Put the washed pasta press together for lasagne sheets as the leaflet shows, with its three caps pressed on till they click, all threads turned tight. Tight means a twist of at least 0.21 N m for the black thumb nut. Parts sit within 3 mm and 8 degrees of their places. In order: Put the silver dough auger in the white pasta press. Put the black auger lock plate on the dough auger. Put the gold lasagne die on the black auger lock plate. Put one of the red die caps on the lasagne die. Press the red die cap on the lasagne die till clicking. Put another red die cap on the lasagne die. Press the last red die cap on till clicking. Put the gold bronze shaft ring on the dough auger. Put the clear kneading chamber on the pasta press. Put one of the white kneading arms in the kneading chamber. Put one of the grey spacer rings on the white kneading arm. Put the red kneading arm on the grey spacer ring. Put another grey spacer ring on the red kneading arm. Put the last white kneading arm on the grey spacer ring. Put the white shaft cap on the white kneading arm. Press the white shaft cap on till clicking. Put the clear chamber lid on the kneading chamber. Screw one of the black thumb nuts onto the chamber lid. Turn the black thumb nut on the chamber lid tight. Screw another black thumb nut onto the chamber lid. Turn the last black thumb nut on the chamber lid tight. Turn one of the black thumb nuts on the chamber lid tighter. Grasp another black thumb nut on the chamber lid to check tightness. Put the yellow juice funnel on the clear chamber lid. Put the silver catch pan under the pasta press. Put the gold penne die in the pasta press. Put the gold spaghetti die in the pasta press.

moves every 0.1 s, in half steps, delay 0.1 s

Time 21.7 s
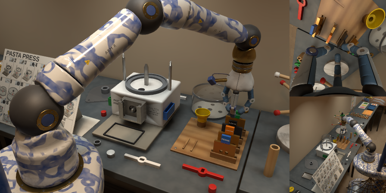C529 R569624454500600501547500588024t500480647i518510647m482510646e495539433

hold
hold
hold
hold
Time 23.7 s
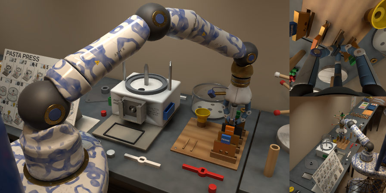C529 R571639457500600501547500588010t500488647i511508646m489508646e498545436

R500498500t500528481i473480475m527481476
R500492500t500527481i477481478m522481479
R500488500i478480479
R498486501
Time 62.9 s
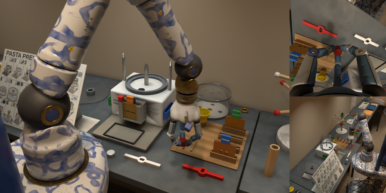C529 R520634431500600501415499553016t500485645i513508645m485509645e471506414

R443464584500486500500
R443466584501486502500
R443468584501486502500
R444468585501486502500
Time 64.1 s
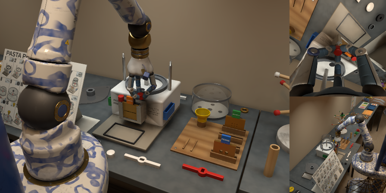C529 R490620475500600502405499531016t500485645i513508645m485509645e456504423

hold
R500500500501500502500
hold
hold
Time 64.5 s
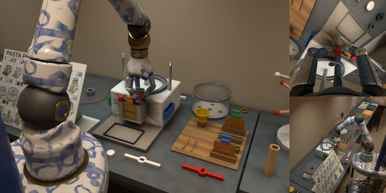C529 R490620476499600502405498531016t500485645i513508645m485509645e456504423

R502504499
R503510498499500498500m532482474
R505514496497500500500
R503514498497500500500
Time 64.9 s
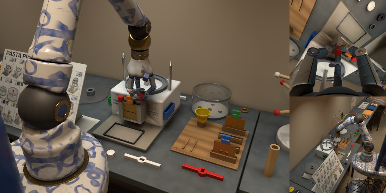C529 R490622475499600501405499530016t500485645i513508645m485509645e456504424

R503516500
R502516499
R500516500
R500514500
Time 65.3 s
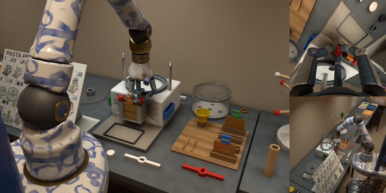C529 R491625475499600500405499530016t500485645i513508645m485509645e457506426

R500510500
hold
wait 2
Rt500513494i482491490m518490490
Rt500499500i499500500m501500500
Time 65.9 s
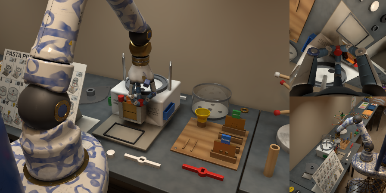C529 R490627475499600500405499530016t500485645i513508645m485509645e458507427

Ri501500500m499500500
Rt500499500i501500500m499500500
Rt500499499i501500499m499501499
R500498500t500498499i502501499m499501499
R500492500t500496499i503502499m497502499
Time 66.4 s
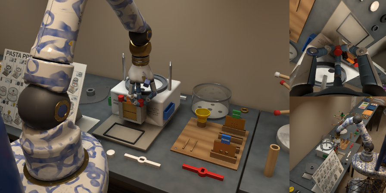C529 R490627475499600500405499530021t500482645i516509646m482511646e458506427

R500484500t500500502i500500501m500499501
R500476500t500501502
R498474501
R498480501499500498500t500505500i497498500m504498500
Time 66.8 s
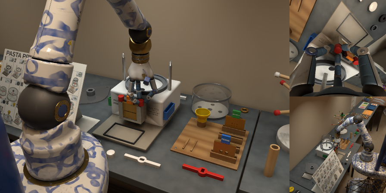C529 R490623475500600501405499531023t500482647i517509646m482510646e457505425

Rt500505500i496498500m504498500
R500498500t500505500m504498500
Rt500505500i496498500m504498500
Rt500505500i496498500m504498500
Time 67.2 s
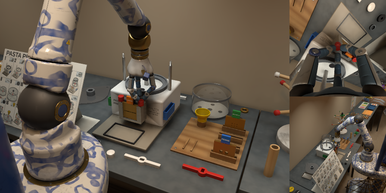C529 R490621475500600500405500531014t500487647i513507646m486508647e456505425

Rt500505500i496498500m504498500
Rt500505500i496498500m504497500
Rt500505500i496498500m504497500
Ri496497500m505497500
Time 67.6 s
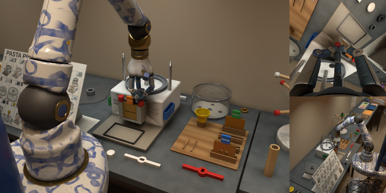C529 R490621475500600500405500531003t500493647i509505647m490506647e456505425

Ri495497500m505497500
Ri498498499m502499499
R500506500t500506497i494496496m506497496
R499514498t500506497i494496496
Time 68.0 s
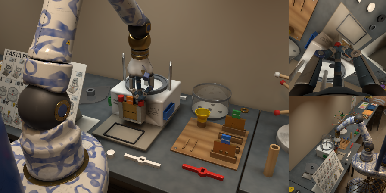C529 R490621475500600500405500531000t500494648i507505648m492505648e456505425

R499518498
R500522500t500509495i489493493m511493493
R500530500t500520488i476485482m524486482
R500534500t500528479i467479468m533480469
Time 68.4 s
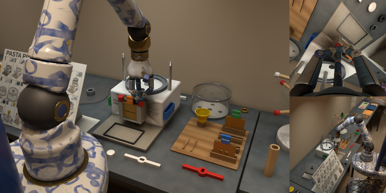C529 R490623475501600501405500531000t500496646i506505646m493505646e457505426

R497536500t500528479i467479468m533479468
R496532501
R496522501t500527480i468479469m532480469
R496508501
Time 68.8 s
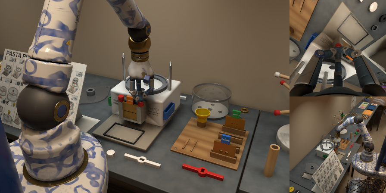C529 R491623475501600501405501531000t500497645i505505645m494505645e457505426

R497496500
R497488500
R500486500
hold
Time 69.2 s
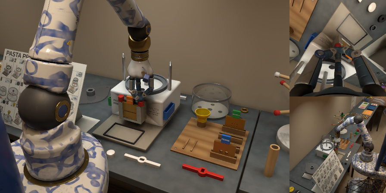C529 R490622475500600500405500530000t500497645i505505645m494505645e456505425

hold
hold
R500490500
R507480502
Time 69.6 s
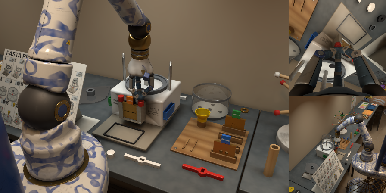C529 R490621475500600500405500531000t500497645i505505645m494505645e456504424

R528474507500496500500t500525482i470481473m530481473
R550474512500494500500t500519487i477485481m524485481e512508509
R563484517500494500500t500512492i484489488m517490488
R565496519500494500500t500506496i491494494m509495494
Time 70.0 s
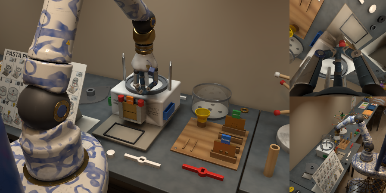C529 R497616477500600500404500528000t500496646i505505646m494505646e458506425

R551502514t500501499i498498499m502499499
R533502507
Rt500502498
R504500499i497498498
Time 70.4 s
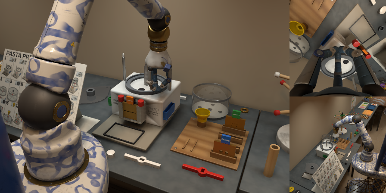C529 R506616480500600500403500526000t500494646i506505646m493505646e462508428

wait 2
Rt500502499
R498500501t500494502i506504503m494504503
Rt500469508i526515507m474515507
Rt500439505i550529505m450529505
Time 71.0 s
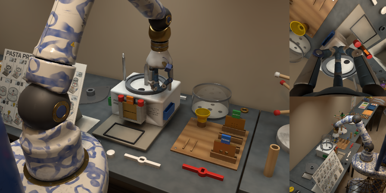C529 R507616480500600500403500526007t500490647i510507648m490507648e463508428

Rt500437498i557532497m451528500
Rt500458493m460523493
Rt500480494m478512493
Rt500493498
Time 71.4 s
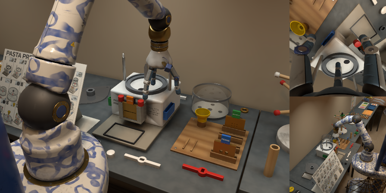C529 R507616480500600500403500526138t500422648i567540649m435539650e463508428

Rt500497499
hold
R502498499t500506500i498498500m502498500
R505492496t500512500i493495500m507495500
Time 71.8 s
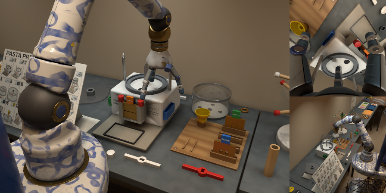C529 R507616480500600500403500526142t500418647i571542647m429542647e463508428

R510488493t500512500i490494500m510494500
R525494483500496500500t500509499i492495499m509495499
R544504472500494500500t500506499i492495499m508495499
R562520463503492500500t500505500i491495500m509495500
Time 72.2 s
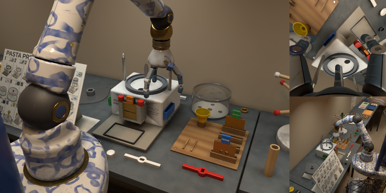C529 R510615477500600500403500524121t500432647i560535647m440534647e465508426

R574532462503488500500t500505500i490494500m510494500
R581540474502488499500t500506500i490494500m510494500
R583542490500488497500t500507500i490494500m510494500
R570540510503490498500t500507500i490494500m510494500
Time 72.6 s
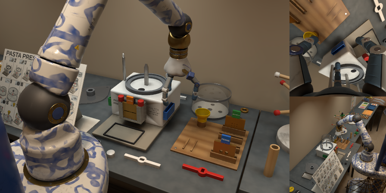C529 R524621471500600501402500518101t500438646i549529647m451528647e473512427

R554534522503492498500t500508500i490494497m510494497
R533526523t500508500i490494493m510494493
R518518517t500508500i490494489m510494489
R506508508t500509499i491494489m509495489
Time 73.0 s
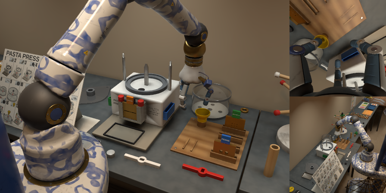C529 R536628475501600502401500512071t500449646i535520642m465520642e482522431

R501502502t500511493i496498494m504498494
Rt500512490i497498497m503499497
Rt500512489i500501500m500500499
Rt500511497i492495496m508495496
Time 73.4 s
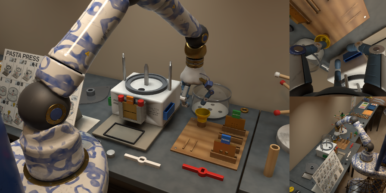C529 R537629475501600502401501512051t500464638i528516633m472516633e482522431

Rt500498500i499500499m501499499 B503498500
Rt500499498 B509494500
Rt500502497i498499499m502499499 B517489500
Rt500498501i502501501m498501501 B525485500
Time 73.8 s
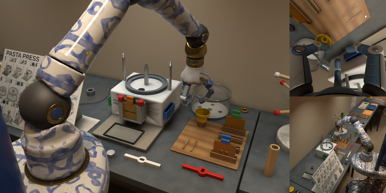C529 R538629477501600502401501512045t500468635i526515632m475515632e485522434

Rt500500499 B532480499
Rt500500498i502501501 B537477499
B541475500
B541475500
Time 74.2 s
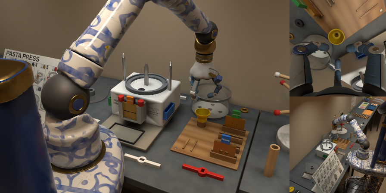C529 R549629486501600502401501512046t500468634i527516633m473515633e494522443

B541474500
B538476499
B534479499
B529482499
